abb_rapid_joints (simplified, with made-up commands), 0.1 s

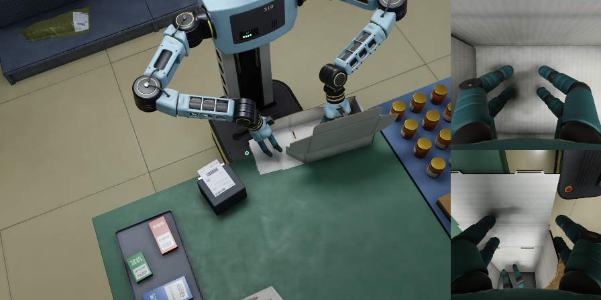R joints 91 53 -101 115 -86 62 67, 430 -112 806, 5 34 -94, -99 11 -1, 83, tips 19 -50 131, 19 49 131, -19 50 132, -19 -50 131. L joints 96 40 -108 112 -116 66 -17, 510 111 806, 42 -5 -90, -13 -99 0, 34, tips 18 25 131, 19 -25 131, -19 -24 131, -19 25 131. Torso joints 578. Base. Camera 1303 -438 2368, -50 9 -86, 37 92 -12
T_ROB_R: MoveAbsJ [91.4,52.8,-101.4,115.2,-86.1,61.9,66.6], v10, fine, tool0;
T_ROB_R: g_MoveTo 82.8;
T_ROB_R: Set_thumb [18.9,-49.7,131.3];
T_ROB_R: Set_index [18.6,49.3,131.5];
T_ROB_R: Set_middle [-18.6,50.5,131.5];
T_ROB_R: Set_ring [-18.6,-49.9,131.3];
T_ROB_L: MoveAbsJ [96.5,40.2,-108.2,112.3,-115.8,65.8,-17.4], v10, fine, tool0;
T_ROB_L: g_MoveTo 33.9;
T_ROB_L: Set_thumb [18.4,25.2,130.7];
T_ROB_L: Set_index [18.6,-24.9,130.6];
T_ROB_L: Set_middle [-18.6,-24.5,131.0];
T_ROB_L: Set_ring [-18.6,24.9,130.8];
Set_torso [578.2];
Set_base [0.0,0.0,0.0];

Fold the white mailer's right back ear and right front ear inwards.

T_ROB_R: MoveAbsJ [90.5,46.7,-99.9,105.3,-83.3,62.8,62.4], v400, fine, tool0;
T_ROB_R: g_MoveTo 83.4;
T_ROB_R: Set_thumb [18.9,-49.9,131.3];
T_ROB_R: Set_index [18.6,49.7,131.5];
T_ROB_R: Set_middle [-18.6,50.3,131.7];
T_ROB_R: Set_ring [-18.6,-50.1,131.4];
T_ROB_L: MoveAbsJ [95.5,39.9,-109.0,111.9,-117.1,64.8,-16.8], v60, fine, tool0;
T_ROB_L: g_MoveTo 34.7;
T_ROB_L: Set_thumb [18.4,26.2,130.7];
T_ROB_L: Set_index [18.6,-26.0,130.5];
T_ROB_L: Set_middle [-18.6,-29.5,132.0];
T_ROB_L: Set_ring [-18.6,35.7,132.8];
Set_torso [577.2];
Set_base [0.0,-0.1,0.0];
